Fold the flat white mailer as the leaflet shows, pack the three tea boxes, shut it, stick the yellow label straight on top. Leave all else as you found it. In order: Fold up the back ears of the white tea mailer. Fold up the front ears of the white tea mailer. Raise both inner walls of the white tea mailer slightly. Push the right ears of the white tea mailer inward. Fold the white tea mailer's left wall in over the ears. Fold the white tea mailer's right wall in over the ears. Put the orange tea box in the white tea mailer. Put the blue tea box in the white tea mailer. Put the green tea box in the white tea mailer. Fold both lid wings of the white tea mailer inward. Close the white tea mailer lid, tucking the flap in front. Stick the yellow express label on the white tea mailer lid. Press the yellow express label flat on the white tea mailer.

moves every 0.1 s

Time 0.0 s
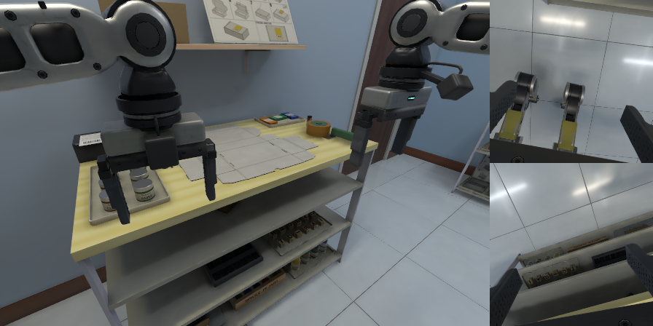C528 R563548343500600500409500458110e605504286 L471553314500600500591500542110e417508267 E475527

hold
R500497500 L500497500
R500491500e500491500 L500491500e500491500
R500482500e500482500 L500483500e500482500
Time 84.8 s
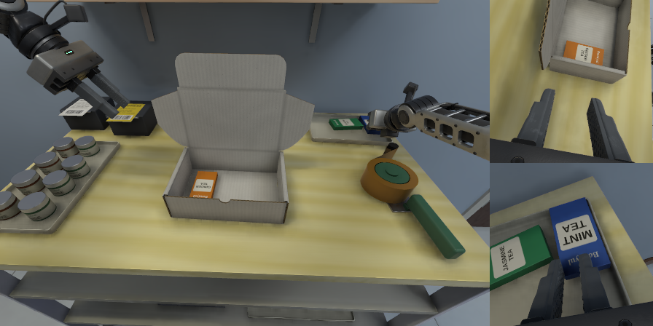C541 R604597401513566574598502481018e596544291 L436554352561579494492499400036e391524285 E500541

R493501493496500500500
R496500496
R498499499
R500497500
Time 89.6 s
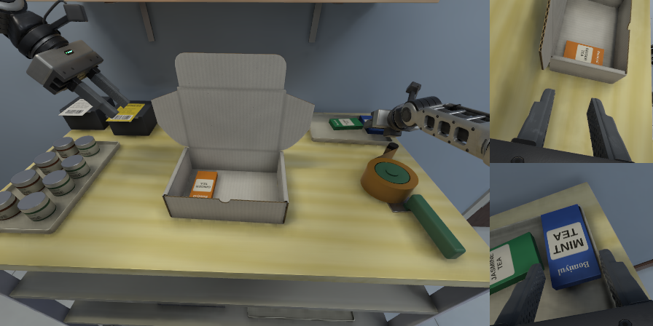C541 R608597404513565575598501482058e593545293 L436554352561579494492499400036e391524285 E500541

hold
R498500500
R497500500500501500500
R495500501501502500500
R492500501501503500500
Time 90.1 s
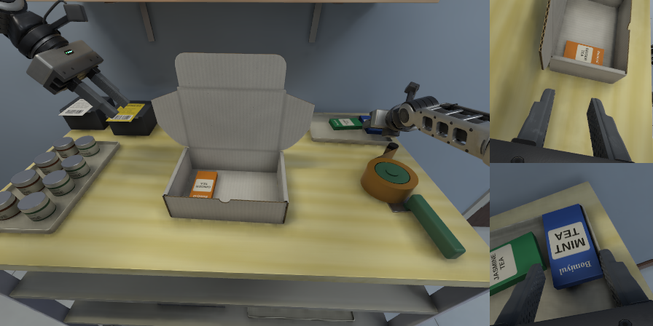C541 R607597404514564575598501480058e593544293 L436554352561579494492499400036e391524285 E500541

R490500501500503500500
R491499500500503500500
R495500500
hold
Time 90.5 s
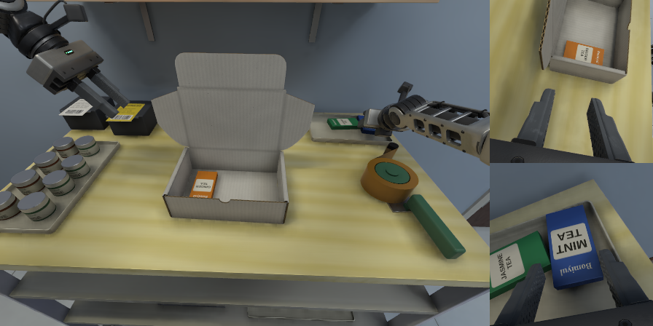C541 R603597404517564575597501476058e592543293 L436554352561579494492499400036e391524285 E500541

hold
hold
R501502499
R502505499
R502507499
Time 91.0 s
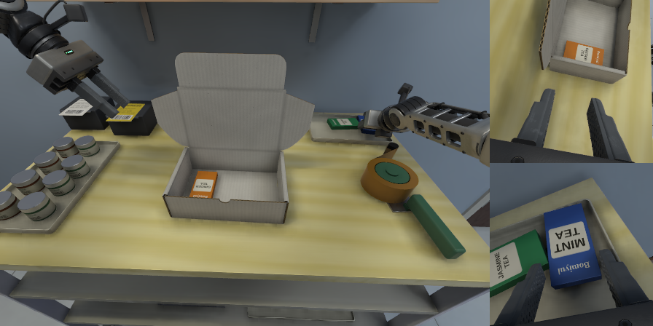C541 R604598404517564575597501476058e592544293 L436554352561579494492499400036e391524285 E500541

R500507500
R500504500
hold
R500500500
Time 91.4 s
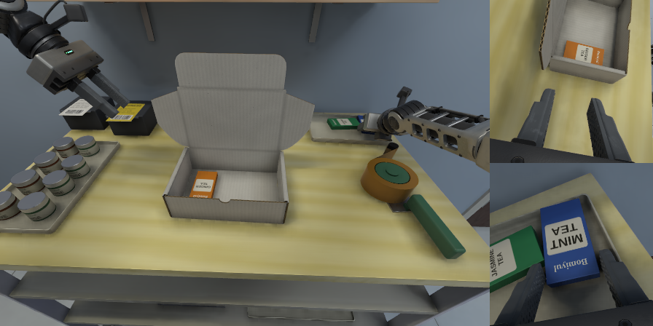C541 R604600404517564575597501476058e592545293 L436554352561579494492499400036e391524285 E500541

R500500500499500500497
hold
R500500500500500501497
hold
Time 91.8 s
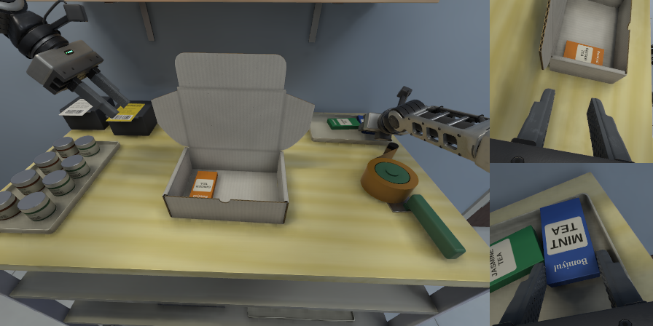C541 R604600404517564575597502476052e592545293 L436554352561579494492499400036e391524285 E500541

R500500500500500500497
hold
hold
hold
R499484498
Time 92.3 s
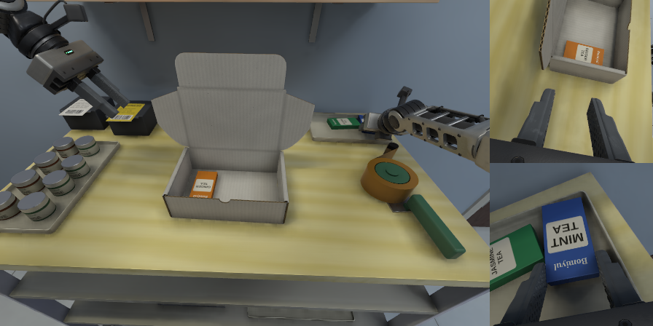C541 R604600404517564575597502476051e592545293 L436554352561579494492499400036e391524285 E500541

R498467494
R493457484e529469482
R485457474e533468477
R477459465499500500500e531472472
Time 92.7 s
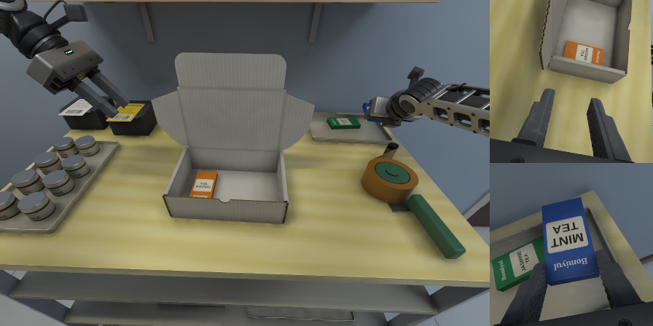C542 R600584397517564575597501476051e603533286 L436554352561579494492499400036e391524285 E500541

R472463459497499501500e526477474
R469469454493498501500e520480477
R467474452488497502500
R466484449485496502500
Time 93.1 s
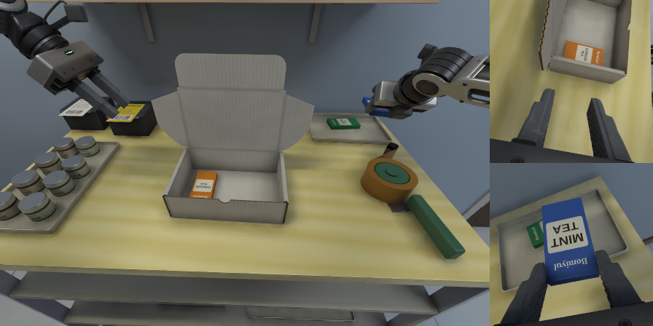C541 R587569378514571569598501479051e612524276 L436554352561579494492499400036e391524285 E500541

R466492447484496502500
R466497445484496503500
R466499445484496503500e504492492
R466500445484496502500e501492496
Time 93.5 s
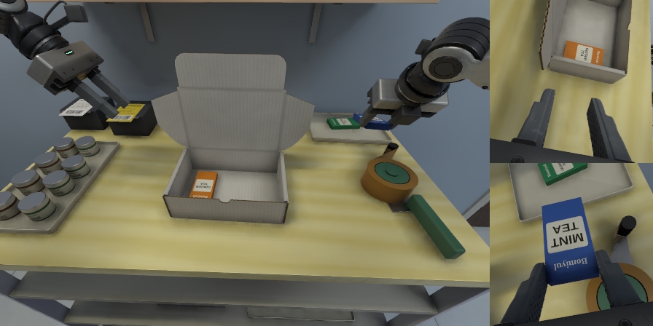C541 R572567355508585552599500484051e615521271 L436554352561579494492499400036e391524285 E500541

R465501445484496502500e500493498
R461501448486496503500e495490503
R456501454488497502500
R448501467492498501500
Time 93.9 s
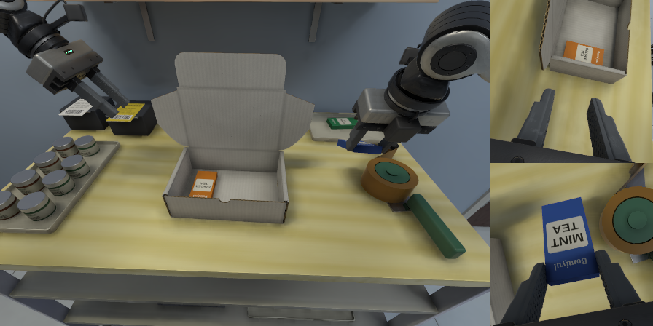C541 R556567333503594534599500489051e613516272 L436554352561579494492499400036e391524285 E500541

R440500481496499501500
R436500493
R436500500e452487537
R436501503e446488534
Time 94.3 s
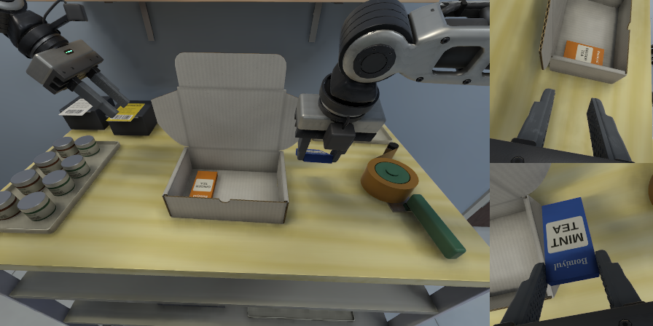C542 R529567328503595531599500490051e596511288 L436554352561579494492499400036e391524285 E500541

R436500503e444492529
R436501503e442496524
R437503504e441499519
R446517505e448508515
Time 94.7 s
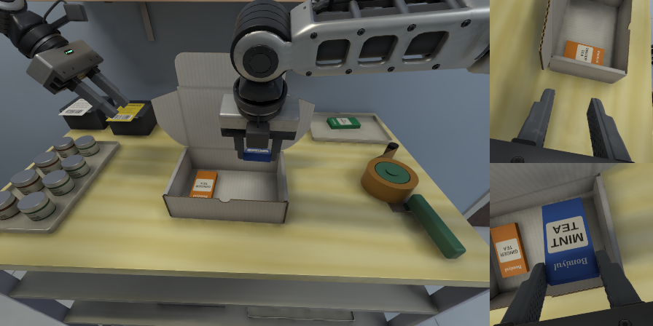C541 R501567330503595531599500490051e570509299 L436554352561579494492499400036e391524285 E500541

R459535505e459518512
R477545506e476523509
R492546506e491523506
R500546503
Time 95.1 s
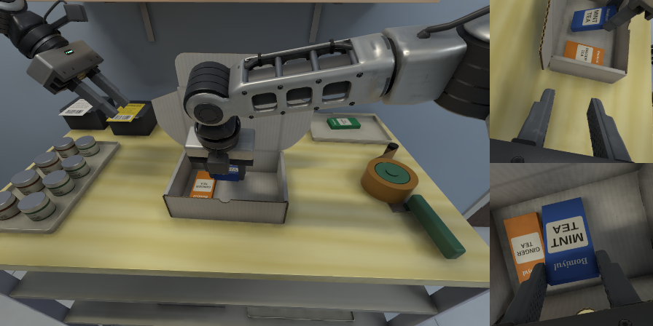C541 R489585332503595531599500490051e558518303 L436554352561579494492499400036e391524285 E500541

R501546499
R501536497
R501523496
R500511497
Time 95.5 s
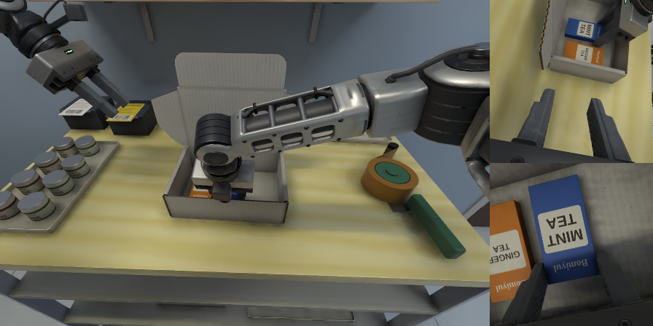C541 R489600331503595531599501490051e557526305 L436554352561579494492499400036e391524285 E500541

hold
hold
hold
R500500500499500500508
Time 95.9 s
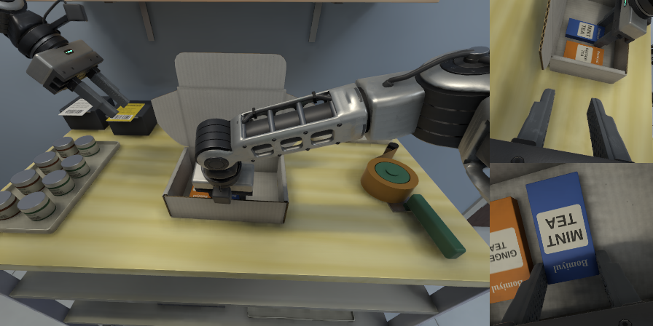C541 R489601331503595532600501490051e556526305 L436554352561579494492499400036e391524285 E500541

R500499500
R500498500
R500494500
R500477500
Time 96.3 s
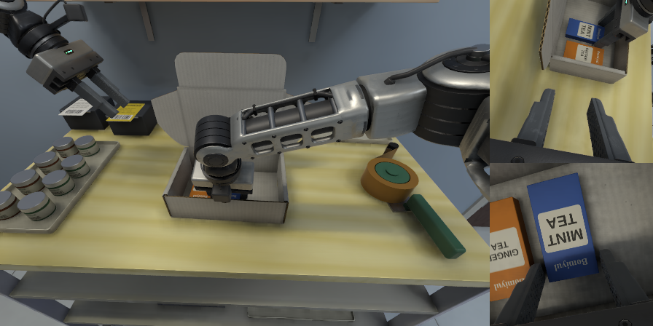C541 R489599331503595531600500490059e557526305 L436554352561579494492499400036e391524285 E500541

R502458500
R508446501e512468494
R517446501
R535462502
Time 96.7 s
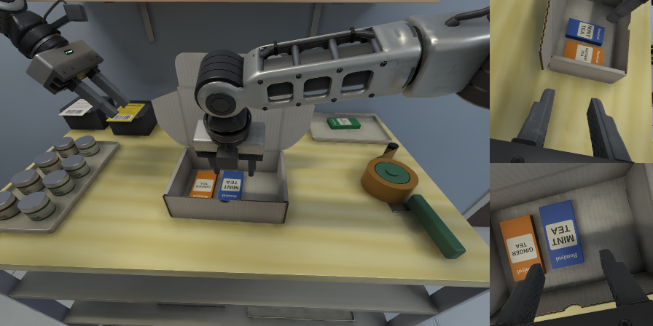C541 R495576331502595531600501490059e562514302 L436554352561579494492499400036e391524285 E500541

R552481504
R562493505
R563498504e557501478
R563500504e553502474
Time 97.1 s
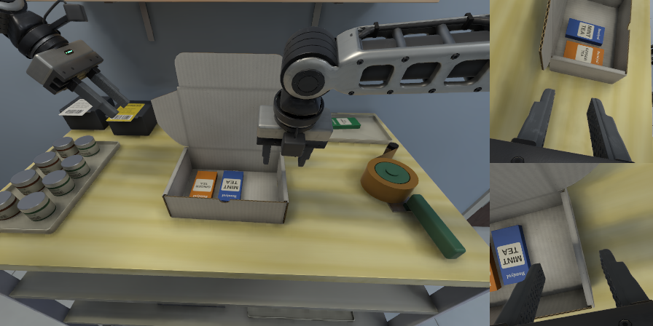C541 R522573333502595531600501490059e586513295 L436554352561579494492499400036e391524285 E500541

R563499504e551505470
R563499504501500500500e548508466
R562500506502500500500e543510464
R559500515506499499500e535511466
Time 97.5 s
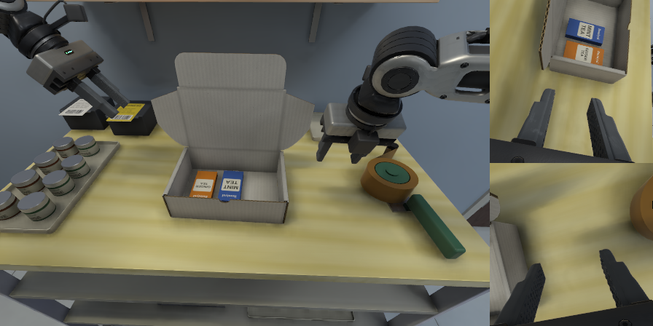C541 R549573335502594533600502491059e607516280 L436554352561579494492499400036e391524285 E500541

R553500527511499499511
R539502542513499499500
R527503554514499499513
R519503560514499499500
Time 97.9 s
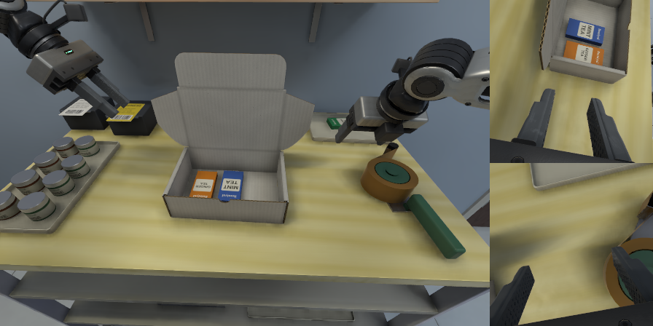C541 R565574355502586551600502493083e614521273 L436554352561579494492499400036e391524285 E500541

R517502562514499499513e489504515
R517503562514499499500
R517504561514499500514
R518511559514499500500
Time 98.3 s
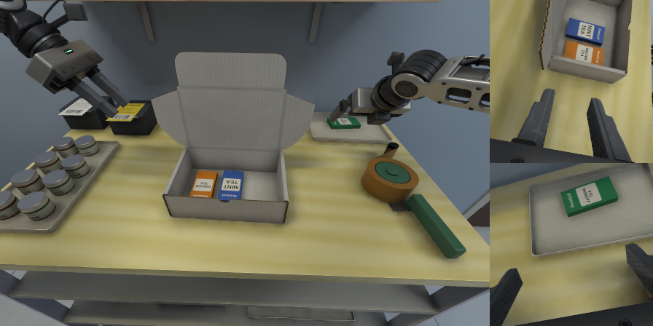C541 R574576381502574567600502495110e608525280 L436553352561579494492499400036e391524285 E500541

R519519557514499499500
R520527553514498500500
R520531548514498500500
R517527538511499500500
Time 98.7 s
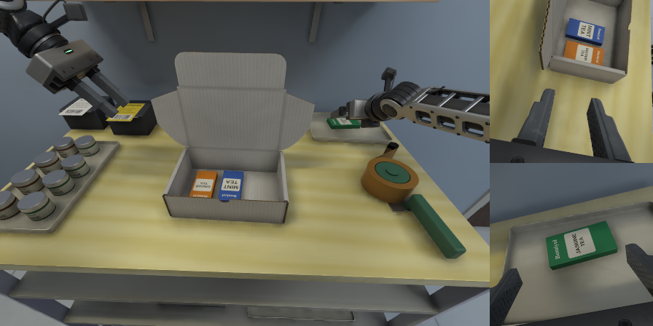C541 R583588403501560580600501498110e599535289 L436553352561579494492499400036e391524285 E500541

R511520528507500500500
R504510515504500500500
R499503506
hold
